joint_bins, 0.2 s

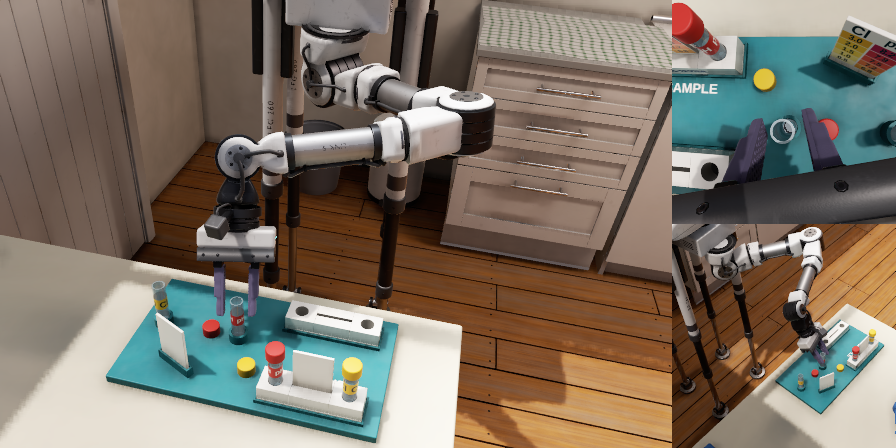R joints -49 99 89 120 111 82 97, 759 -64 83, 48 8 -88, 17 -99 0, 35. Torso joints 562. Camera 1374 138 716, -80 -8 -59, -14 99 5

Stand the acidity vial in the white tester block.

128 128 128 128 128 128 128 0 128
